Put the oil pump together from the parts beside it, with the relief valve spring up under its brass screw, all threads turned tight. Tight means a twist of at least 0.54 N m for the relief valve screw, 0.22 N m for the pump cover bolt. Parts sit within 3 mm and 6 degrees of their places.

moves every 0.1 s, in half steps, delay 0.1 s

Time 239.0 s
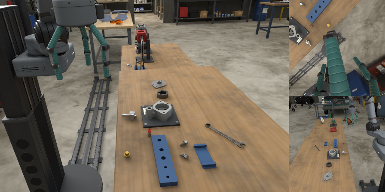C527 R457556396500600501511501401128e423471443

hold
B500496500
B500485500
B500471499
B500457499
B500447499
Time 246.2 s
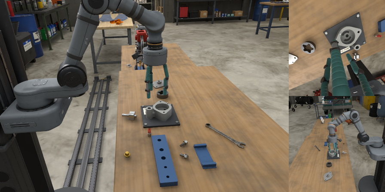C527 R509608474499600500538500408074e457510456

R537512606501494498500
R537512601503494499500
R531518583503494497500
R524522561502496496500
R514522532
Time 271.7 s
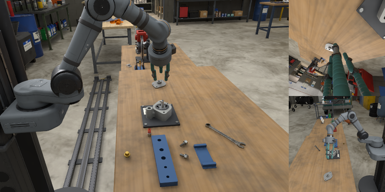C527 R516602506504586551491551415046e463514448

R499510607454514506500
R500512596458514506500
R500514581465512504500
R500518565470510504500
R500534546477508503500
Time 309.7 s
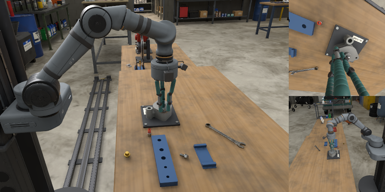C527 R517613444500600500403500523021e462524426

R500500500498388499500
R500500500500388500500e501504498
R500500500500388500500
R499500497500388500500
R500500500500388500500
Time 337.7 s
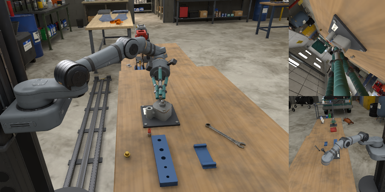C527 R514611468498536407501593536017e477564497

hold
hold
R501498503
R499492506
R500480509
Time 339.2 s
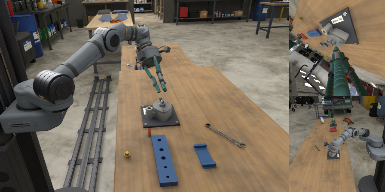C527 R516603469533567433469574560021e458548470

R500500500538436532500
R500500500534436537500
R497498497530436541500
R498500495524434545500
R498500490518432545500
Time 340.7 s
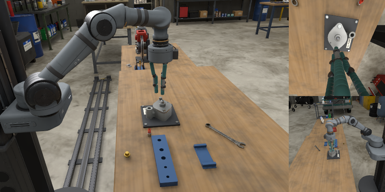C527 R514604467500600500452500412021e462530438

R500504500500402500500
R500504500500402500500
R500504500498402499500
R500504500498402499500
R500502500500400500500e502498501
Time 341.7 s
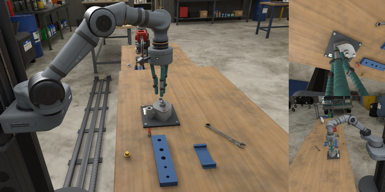C527 R514606467500600500597500478021e462526439

R500504500500400500500
R501504498498404499500
R500502500498410499500
R499502502498426499500
R500502500500450500500
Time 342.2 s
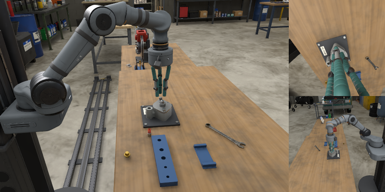C527 R514607467500600500578500562021e462525439

R500502500500472500500
R500500500500488500500
hold
R500500500
hold
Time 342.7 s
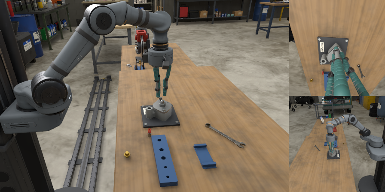C527 R514608467500600500560500580021e463524439

hold
R500506500500482500500
R500512500499464502500e504512500
R500516500499472502500
R500516500500490500500
R500512500
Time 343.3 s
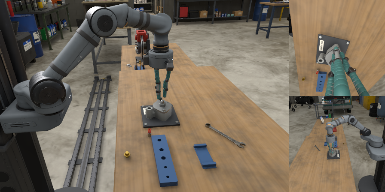C527 R514610467500600500545500589021e463526439

R500508500500500500488
hold
R500502500
hold
hold
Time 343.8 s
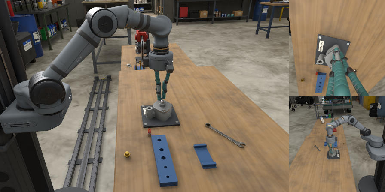C527 R514612467500600500545500589012e464527439

R500500500500500500496
R500500500500504500500
R500500500500528500500
R500500500500556500500
R500500500500582500500
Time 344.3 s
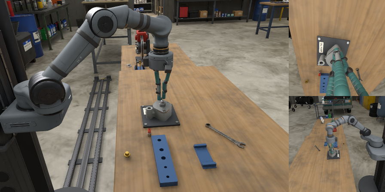C527 R514612467500600500557500582012e464527439

R500500500500602500500
R500500500500610500500
R500500500500612500500e497512497
R500500500500612500500
R500500500503612499500
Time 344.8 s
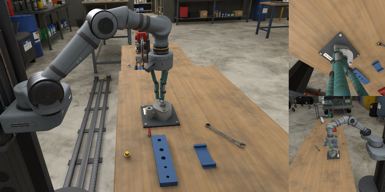C527 R514612467500600499600500500012e463528439

R500500500503612499500
R500500500500612500500
R500500500500612500500
R500500500502612501500e498512495
R500500500502612501500
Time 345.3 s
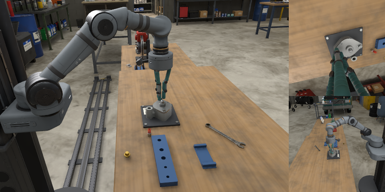C527 R514612467500600499550499414012e463529439

R500500500500612500500
R500500500500612500500
R500500500501612498500e498512499
R500500500501612498500
R500500500502610501500
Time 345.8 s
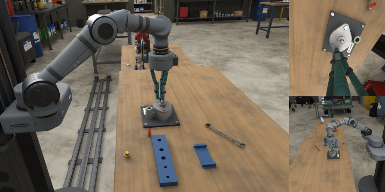C527 R514612467500600499450499413012e463532438

R500500500502610501500
R500500500500612500500e497516497
R500500500500612500500
R500500500500612500500
R500500500500612500500
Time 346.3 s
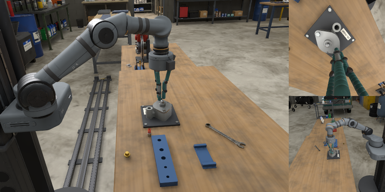C527 R514612467500600500400500499012e463536438

R500500500500612500500
R500500500500612500500
R500500500500608500500e499520497
R500500500500592500500
R500500500500572500510
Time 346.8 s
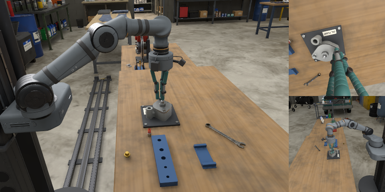C527 R514612467500600500447500585012e463539438

R500500500501538498509
R500500500501502498500
R500500500500464500500
R500500500499434502500
R500502500500410500500
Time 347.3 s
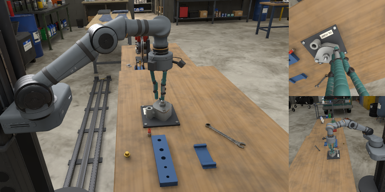C527 R514612467500600500452500588021e463540438

R500500500500396500500
R500498500500390500500e502488501
R500500500498388499500
R500500500498388499500
R499500502500388500500
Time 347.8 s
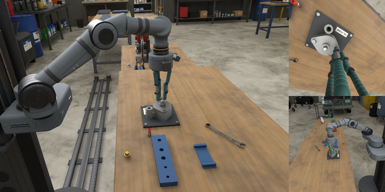C527 R514612467500600499400500498021e463535438

R500500500500388500500e502492501
R500500500500388500500
R501500498500388500500
R500498500500388500500
R500500500500390500500
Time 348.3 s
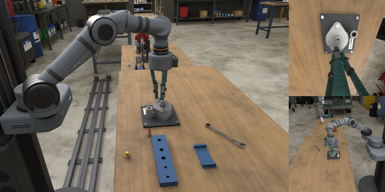C527 R514612467500600500443500418021e463533438

R500500500500388500500
R501500498498388499500e500498500
R500500500498388499500
R500500500500388500500
R500502500500388500500
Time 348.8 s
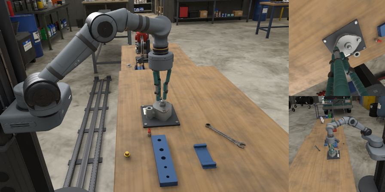C527 R514612467500600500542500409021e463531438

R500502500498388499500
R500500500498388499500
R499498502499390502500e505498504
R500500500499390502500
R500500500500388500500
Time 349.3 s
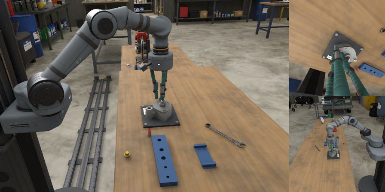C527 R514612467500600500600500490021e463528439

R500498500500390500500
R500500500498402499500
R500502500498420499488
R500500500500450500500
R500498500500480500500
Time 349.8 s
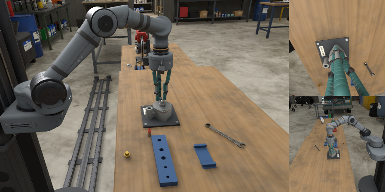C527 R514612467500600500571500570019e463526439

R500500500
hold
R500500500500500500500
R500500500500500500496
hold
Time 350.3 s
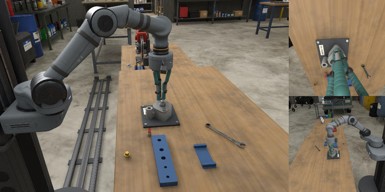C527 R514612467500600500568500574012e464526439

hold
R500500500500536500500e499508497
R500500500500572500500
R500500500500594500500
R500500500500606500500
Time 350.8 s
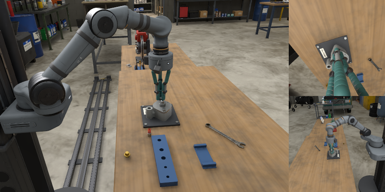C527 R514612467500600500589500546012e463527439

R500500500500612500500e497508497
R500500500503612499500
R500500500503612499500
R500500500502612501500
R500500500500612500500e500512500
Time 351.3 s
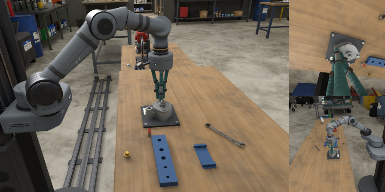C527 R514612467500600500585500447012e463529439

R500500500500612500500
R500500500502612501500
R500500500502610501500
R500500500500610500500
R500500500500612500500e495512496
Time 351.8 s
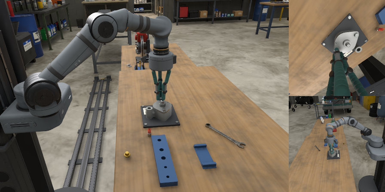C527 R514612467500600500497500400012e463531439

R500500500501612498500
R500500500501612498500
R500500500500612500500
R500500500502612501500e503514499
R500500500502612501500
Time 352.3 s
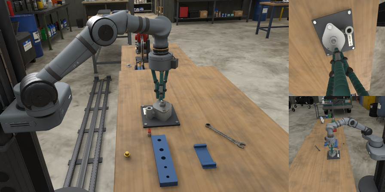C527 R514612467500600499412500452012e463533438

R500500500500612500500
R500500500500612500500
R500500500500612500500e497518497
R500500500500612500500
R500500500500610500500
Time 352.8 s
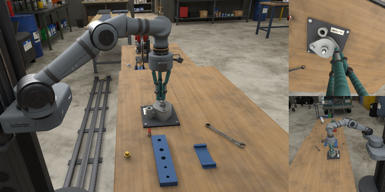C527 R514612467500600500415500553012e463537438

R500500500500600500500
R500500500500584500510
R500500500500548500509
R500500500500506500500
R500500500500464500500
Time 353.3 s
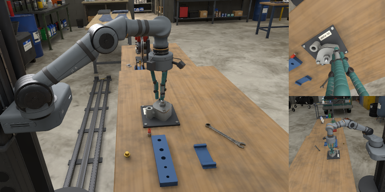C527 R514612467500600500468500595021e463540438

R500500500500434500500
R500500500500410500500e499496497
R500500500500396500500
R500500500500390500500
R500500500500388500500
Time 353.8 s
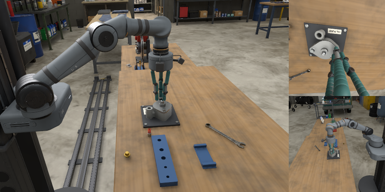C527 R514612467500600500413500549021e463538438

R500500500500388500500
R500500500500388500500
R500500500498388499500
R500500500498388499500e496494500
R500500500500388500500
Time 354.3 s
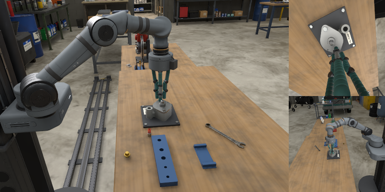C527 R514613467500600499414500448021e463534438

R500500500500388500500
R500500500500388500500
R500500500500388500500
R501500498500390500500e501496498
R500500500500390500500
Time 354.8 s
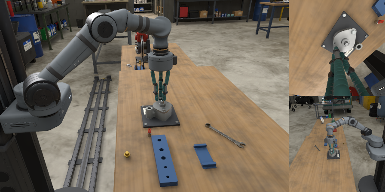C527 R514613467500600500502500400021e463531438

R500500500498388499500
R499500502498388499500
R500500500498388499500
R500500500499388502500e502498501
R501500498499388502500
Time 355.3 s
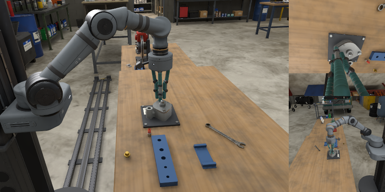C527 R514613467500600500587500451021e463529439

R500500500500388500500
R499500502500388500500
R500500500498390499500
R502500501498402499500
R500500500498420499488e499502502
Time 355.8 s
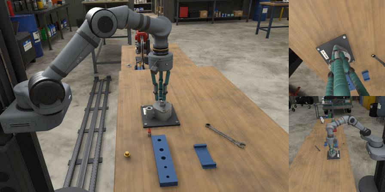C527 R514613467500600500587500550021e463527439

R500500500500452500500
R501500498500480500500
hold
hold
R500500500500536500495
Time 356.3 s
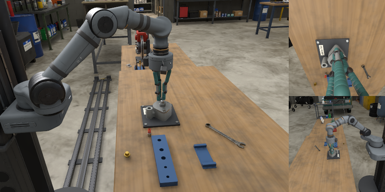C527 R514613467500600500568500574013e464527439

R500500500500572500504
R500500500500596500500
R500500500500606500500
R500500500502610501500e500510496
R500500500502612501500
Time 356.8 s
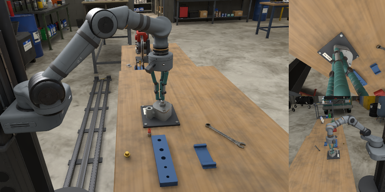C527 R514613467500600499600500507012e464527439

R500500500501612498500
R500500500500612500500
R500500500502612501500e498510495
R500500500502612501500
R500500500500612500500
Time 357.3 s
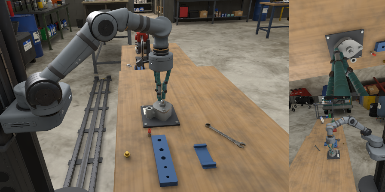C527 R514613467500600500556500417012e463530439

R500500500500612500500
R500500500500612500500e495514496
R500500500501612498500
R500500500501612498500
R500500500500612500500
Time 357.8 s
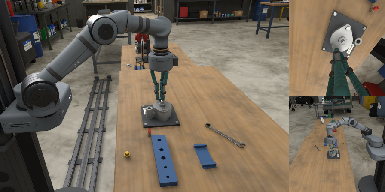C527 R514613467500600500447500415012e463533438

R500500500502612501500
R500500500502612501500
R500500500500610500500
R500500500500612500500
R500500500500612500500e497522497
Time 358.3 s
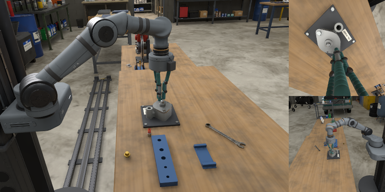C527 R514613467500600500400500492012e463534438

R500500500500612500500
R500500500500612500500
R500500500500610500500
R500500500500600500500
R500500500500584500510
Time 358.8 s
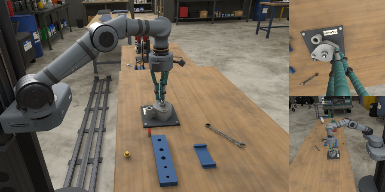C527 R514613467500600500442500582012e463539438

R500500500500548500509
R500500500500508500500
R500500500500466500500e501502498
R500500500500432500500
R500500500500408500500
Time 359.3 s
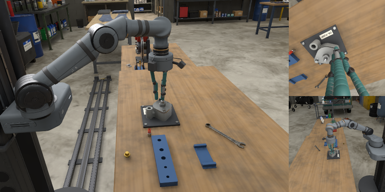C527 R514613467500600500452500588021e463540438

R500500500500396500500
R500500500500390500500
R500500500500388500500
R500498500500388500500e500490500
R500500500500388500500
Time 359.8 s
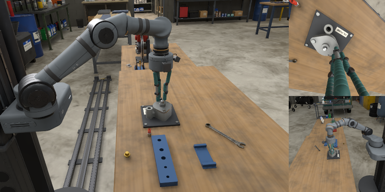C527 R514613467500600500400500509021e463536438

R501500498500388500500
R500500500500388500500
R500500500501388498500e500490500
R499500502500388500500
R500498500498388499500
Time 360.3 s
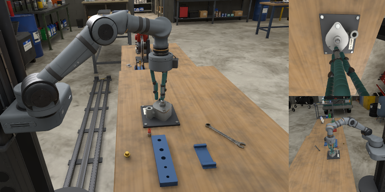C527 R514613467500600500443500418021e463533438

R500500500498390499500
R500500500500390500500e502494501
R501500498500388500500
R500500500500388500500
R499500502500388500500
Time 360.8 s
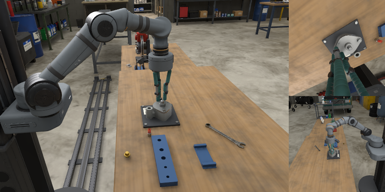C527 R514613467500600500542500409021e463530438

R500500500498388499500e503498503
R500500500498388499500
R500500500498388499500
R500500500499388502500
R500500500499388502500
